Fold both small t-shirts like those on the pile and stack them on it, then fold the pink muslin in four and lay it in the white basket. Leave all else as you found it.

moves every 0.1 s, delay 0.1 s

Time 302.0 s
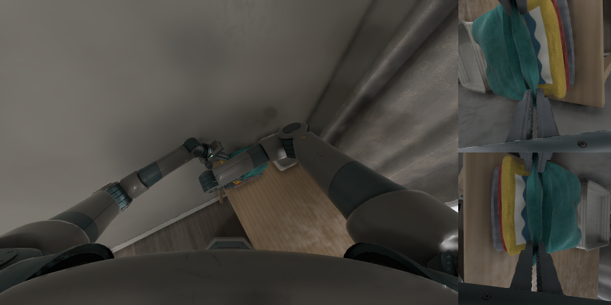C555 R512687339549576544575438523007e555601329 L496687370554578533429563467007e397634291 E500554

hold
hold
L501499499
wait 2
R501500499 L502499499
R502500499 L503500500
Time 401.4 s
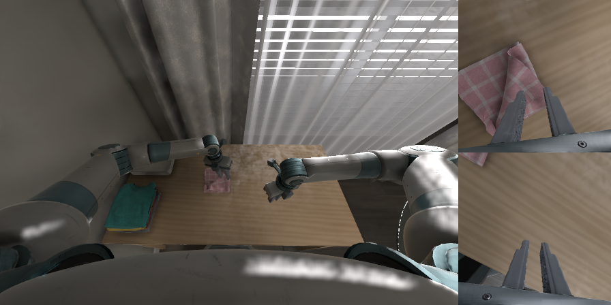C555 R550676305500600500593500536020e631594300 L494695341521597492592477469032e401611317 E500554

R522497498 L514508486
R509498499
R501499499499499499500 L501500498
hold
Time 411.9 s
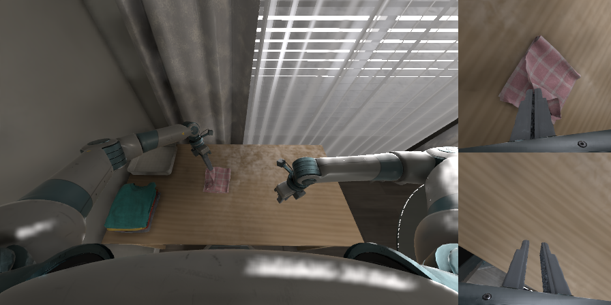C555 R558675304500600500591500542020e639587293 L472696356530590470557458430002e397606318 E500554

L489511508499503498500
L490511507499503498500
L491511506498503498500
L491511506498503498500
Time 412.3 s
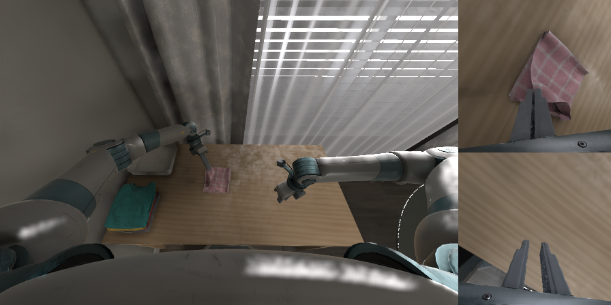C555 R558675304500600500591500542020e639587293 L469700359531589467553455429002e400607318 E500554

L490512507498502499500
L491512506498502499500
L493510505498502499500
L495508503498502499500
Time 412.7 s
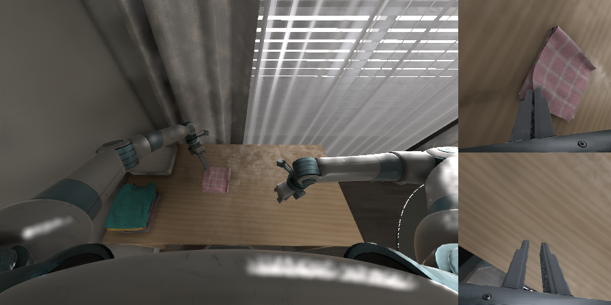C555 R558675304500600500591500542020e639587293 L465705362532587463551451429002e405609319 E500554

hold
hold
L499499499
hold
hold
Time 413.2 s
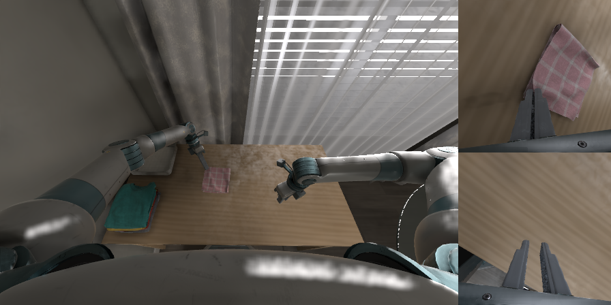C555 R558675304500600500591500542020e639587293 L465707363532587461549450429002e409610320 E500554

L499499499500500500510
hold
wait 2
L499498500
L497497502502500501500
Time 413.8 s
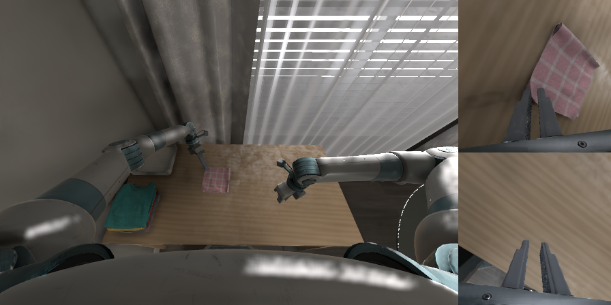C555 R558675304500600500591500542020e639587293 L464707363531587461549450429012e409610320 E500554

L494495505503500502500
L492493507505499504500
L492490507506499505500
L493488506506498506500
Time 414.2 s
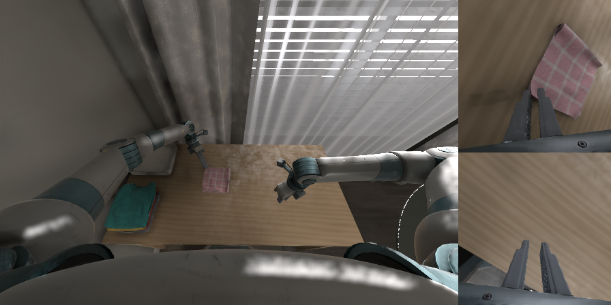C555 R558675304500600500591500542020e639587293 L463705364530588464551453427012e407609320 E500554

L496486505506497506506
L497484504506497507500
L498485502506497506500
L499487500505498505500
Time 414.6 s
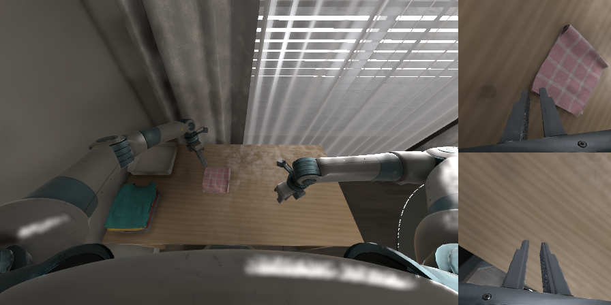C555 R558675304500600500591500542020e639587293 L461701367523593472557464426018e400604321 E500554

L500488499503496504500
L503488498503495504500
L507486496503491506506
L513483492504487508500
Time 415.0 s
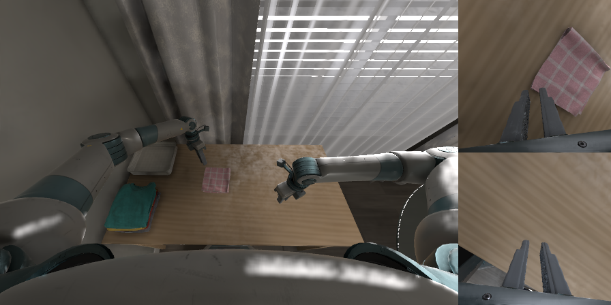C555 R558675304500600500591500542020e639587293 L462697367519595477561470427018e398602321 E500554

L520483488504484510506
L525486485505483511500
L528492483505483511500
L526496484505482509500
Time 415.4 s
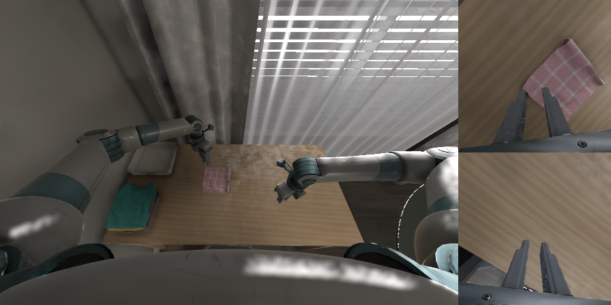C555 R558675304500600500591500542020e639587293 L468692364511598485576481437027e397599322 E500554

L525500484505481508500e517502506
L525502483504480507500
L527504482504480507506
L530507480505481507500
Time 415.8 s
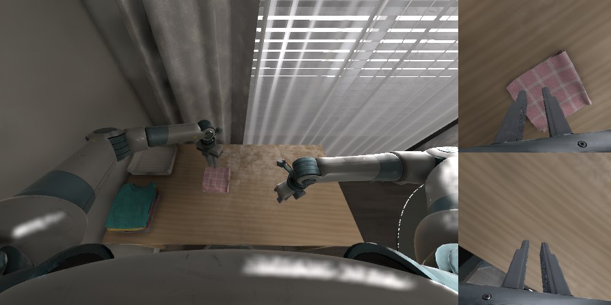C555 R558675304500600500591500542020e639587293 L477691358503600493589494455027e403599324 E500554

L532509478505481507500
L534511476505481507500
L532511477504482506500
L528510480504485505500
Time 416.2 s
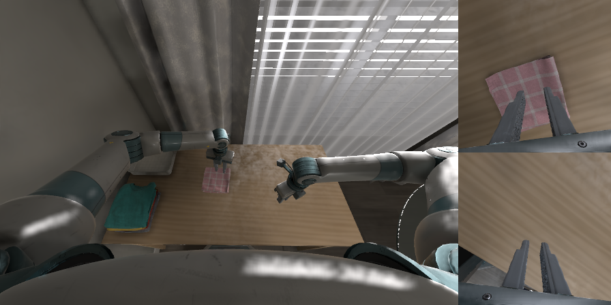C555 R557675304500600500591500542020e639587293 L488695351496600498597504477033e413604325 E500554

L518507486503490504500
L510503492
hold
hold
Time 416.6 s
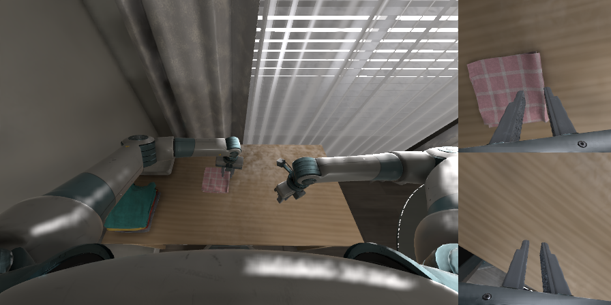C555 R557675304500600500591500542020e638587294 L495698346490600501599510491033e422609324 E500554

L499500499
hold
hold
L499504499
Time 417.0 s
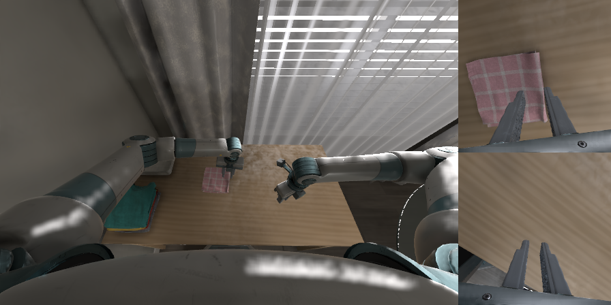C555 R557675304500600500591500542020e639587294 L496698346490600501599510491033e422609324 E500554

L499510499
L500518498500499500500
L500523498
L500523498
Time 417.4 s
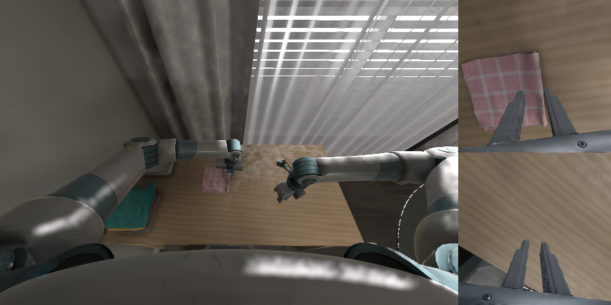C555 R557675304500600500591500542020e639587294 L496702346490600501599510492033e423610323 E500554

L500518499
L500511499
hold
hold
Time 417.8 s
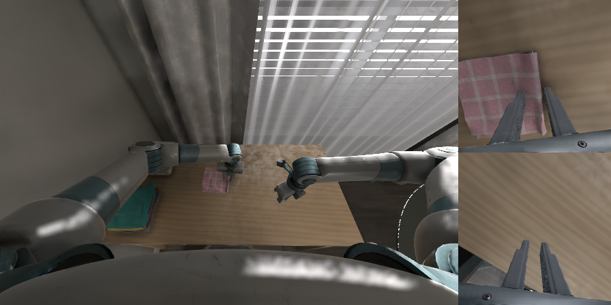C555 R557675304500600500591500542020e639587294 L496708346490600501599510492033e425614321 E500554

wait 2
L499500499
L499501499
L499502499
L499502499
L499502499
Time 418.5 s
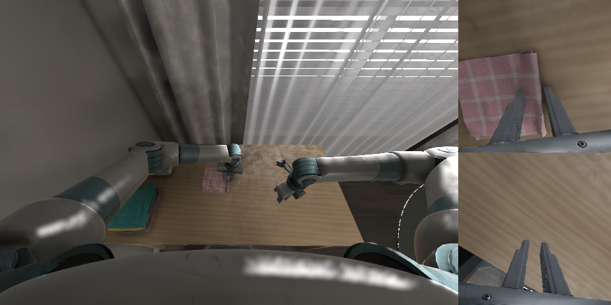C555 R557675305500600500591500542020e639587294 L496709346490600501599510492033e425614321 E500554

hold
L499501499
L499501499500500499496
L498501499
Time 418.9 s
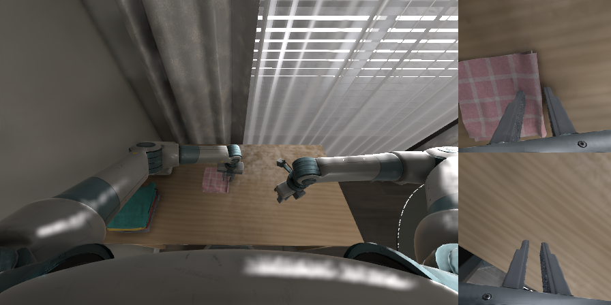C555 R557675305500600500591500542020e639587294 L496710346490600501599510492033e426614321 E500554

L497501499500500500494
L496501499
L495501500500500500496
L494501500
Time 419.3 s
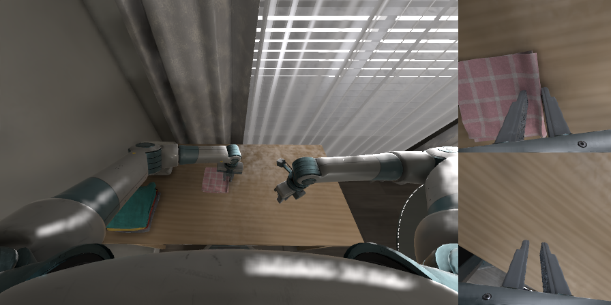C555 R557675305500600500591500542020e639587294 L496710346491600501599509492025e425614321 E500554

L494501500500500500493
L494501500
L495501499500500501496
L495501499
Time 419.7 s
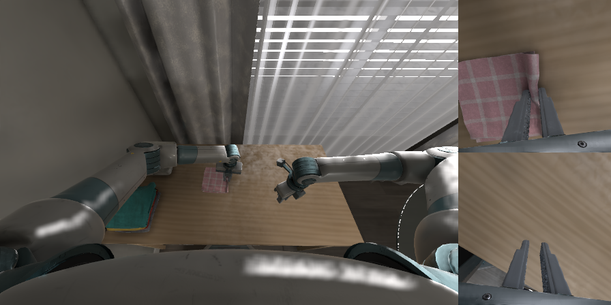C555 R557675305500600500591500542020e638587294 L495710346492600501599508492015e424614321 E500554

L495501499500500501496
L495501499
L495501499500500500495
L495501499500500500495
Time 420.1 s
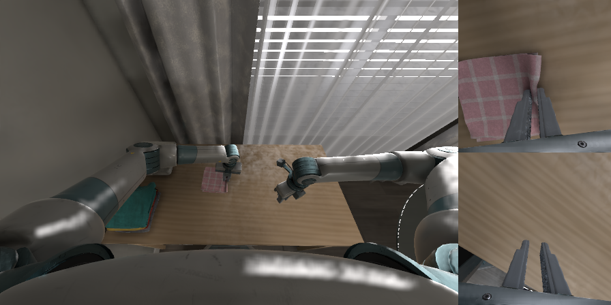C555 R557675305500600500591500542020e638587294 L494710346491600501599509492011e423614321 E500554

L496502499500500500495
L497502499500500500495
L498502499
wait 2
L497496499
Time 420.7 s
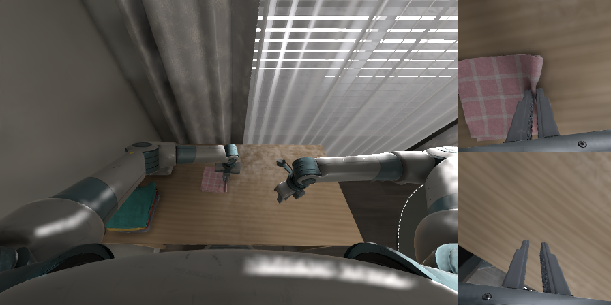C555 R557675305500600500591500542020e638587294 L493710346491600501599509491008e423614321 E500554

L497488499
L495477499500499500500
L494468498500499499500
L492462499
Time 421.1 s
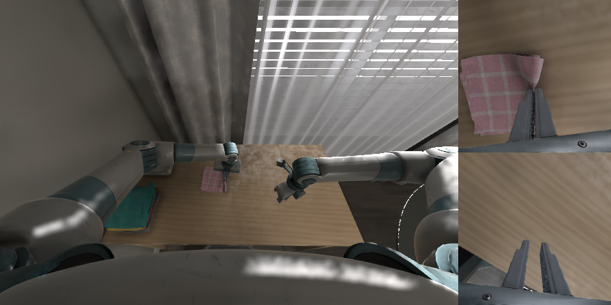C555 R557675304500600500591500542020e639587293 L492703346491600501599509492003e420611322 E500554

L490461498500499500490
L490461500500499500500
L488462500500499500500
L486463501
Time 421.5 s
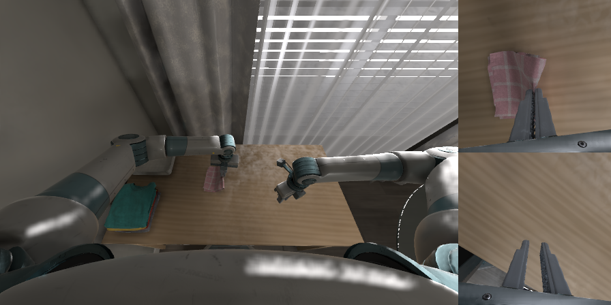C555 R557675305500600500591500542020e639587294 L489692346491600501599509493003e415607324 E500554

L484464501500499500500
L481465502
L479466503499499501500
L476468505499499502500
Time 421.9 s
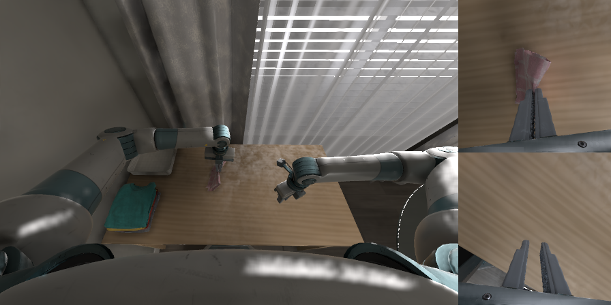C555 R557675304500600500591500542020e639587293 L484679347492600501599508494003e408600326 E500554

L474471506500499502500
L471474507500499502500
L469476508
L467479509500499502500
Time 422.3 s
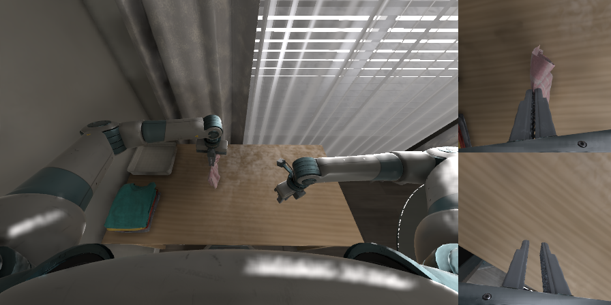C555 R557675304500600500591500542020e639587293 L475669349490599501599510495003e401594326 E500554

L466482510500499502500
L464486511500499503500e478483496
L463489512500499503500
L463491512500499503500
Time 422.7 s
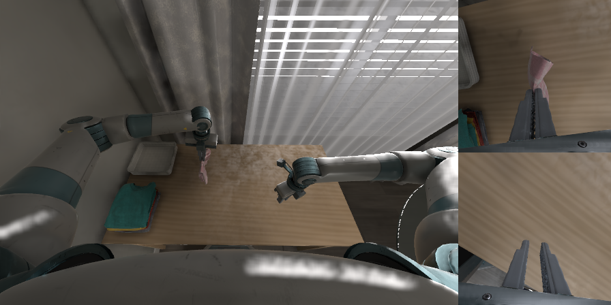C555 R558675304500600500591500542020e639587293 L463664353487599501599513496003e393589325 E500554

L463492512500500504500
L463492513500500504500
L463493514
L462494514500499503500
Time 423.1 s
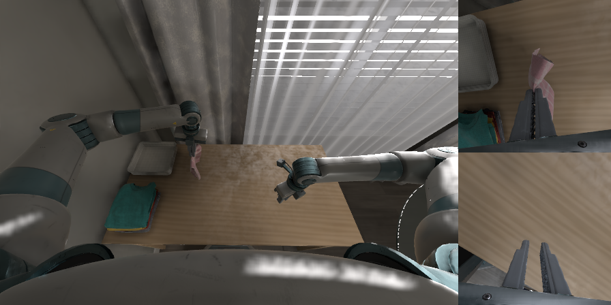C555 R558675304500600500591500542020e639587293 L449661359483599500598517497003e384583322 E500554

L463495514
L463495513500500503500
L463495513500500503500
L462496513501500503500
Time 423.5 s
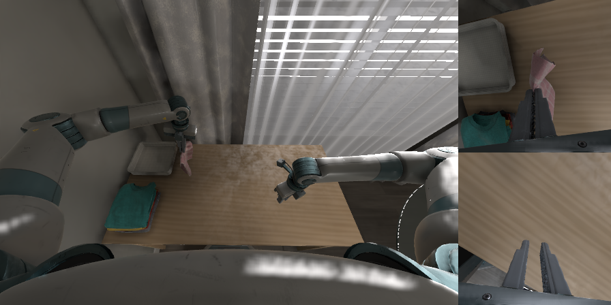C555 R558675304500600500591500542020e639587293 L438660363480598500598520497003e380581320 E500554

L463496513501499503500
L462497513501499503500
L463497513500500503500
L462498512500500503500
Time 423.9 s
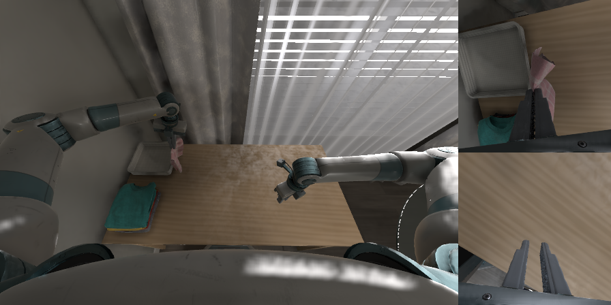C555 R558675304500600500591500542020e639587293 L425659369477597500597523498003e374579317 E500554

L462499512500500504500
L462499511501499504500
L462499511501499504500
L462499511501500504500e493493496
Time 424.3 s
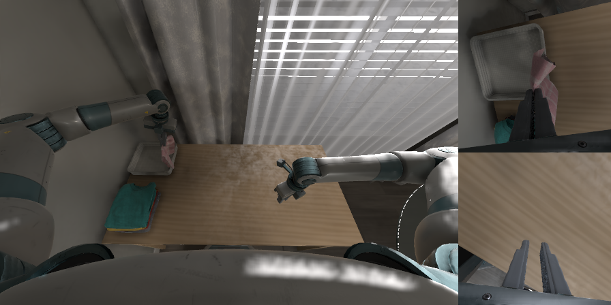C555 R558675304500600500591500542020e639587293 L411659373473596500596527498003e370577314 E500554

L462499511500500504500
L462499511500500504500
L462499510500499503500
L462499510501499503500
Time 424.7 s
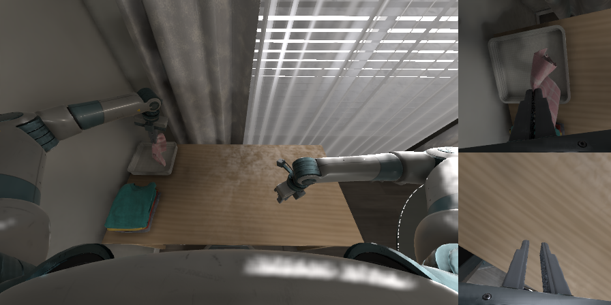C555 R558675304500600500591500542020e639587293 L398659377469595500595531499003e368575312 E500554

L461499510501500504500
L461500510501500504500
L463500509501500504500
L469500508
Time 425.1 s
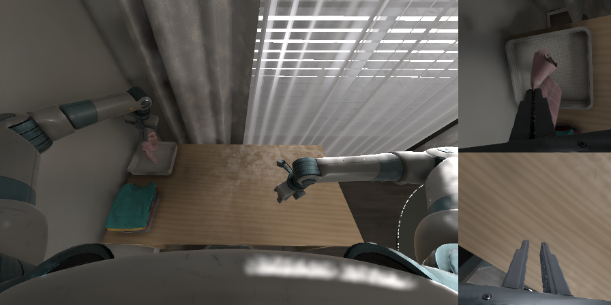C555 R558675304500600500591500542020e639587293 L385659381465594500594535499003e365574311 E500554

L476500505500500503500
L485500503
hold
hold
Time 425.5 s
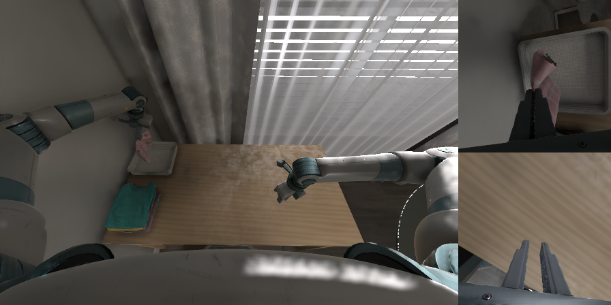C555 R558675304500600500591500542020e639587293 L377660384463593500593537499003e365574310 E500554

hold
hold
hold
L501499498
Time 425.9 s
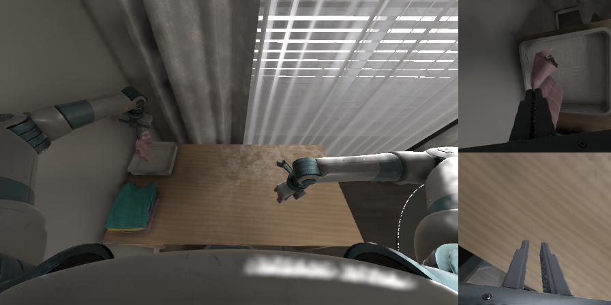C555 R558675304500600500591500542020e639587293 L377660384462593500593538499003e365574310 E500554

L502499498
hold
hold
hold
